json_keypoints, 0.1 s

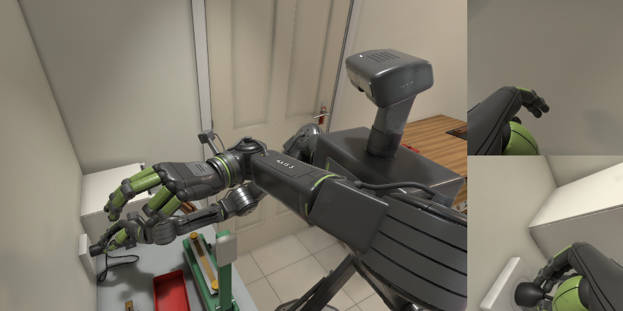R 716 -294 155, 88 7 -47, 8 -100 1, 11, tips 6 29 124, 24 55 125, 6 54 124, -10 41 63, -22 40 56. L 558 47 532, 81 14 -57, -50 -36 -79, 70, tips 15 -4 124, 24 -89 125, 7 -89 125, -10 -40 66, -21 -39 59. Base. Camera 514 379 814, -29 -81 -51, -94 34 -1
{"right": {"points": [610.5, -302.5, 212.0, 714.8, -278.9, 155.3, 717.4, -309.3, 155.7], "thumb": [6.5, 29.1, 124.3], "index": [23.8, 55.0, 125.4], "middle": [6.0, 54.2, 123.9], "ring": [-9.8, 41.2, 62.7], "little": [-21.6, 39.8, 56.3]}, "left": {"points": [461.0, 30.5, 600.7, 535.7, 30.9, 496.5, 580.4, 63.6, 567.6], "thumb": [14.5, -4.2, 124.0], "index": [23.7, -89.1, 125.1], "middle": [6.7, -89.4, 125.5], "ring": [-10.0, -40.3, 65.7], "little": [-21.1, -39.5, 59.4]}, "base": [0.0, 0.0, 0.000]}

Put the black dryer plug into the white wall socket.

{"right": {"points": [622.4, -298.0, 208.3, 727.3, -278.4, 152.4, 729.2, -298.3, 152.6], "thumb": [15.3, 41.0, 122.6], "index": [23.1, 50.5, 124.3], "middle": [6.0, 54.0, 123.5], "ring": [-9.9, 41.1, 62.7], "little": [-21.5, 40.2, 55.8]}, "left": {"points": [466.8, 30.2, 598.5, 541.1, 30.7, 494.2, 585.9, 63.1, 564.7], "thumb": [14.6, -4.2, 124.0], "index": [23.6, -89.0, 124.9], "middle": [6.6, -89.6, 124.7], "ring": [-10.1, -40.4, 65.8], "little": [-20.8, -39.5, 59.5]}, "base": [0.0, -0.1, 0.000]}
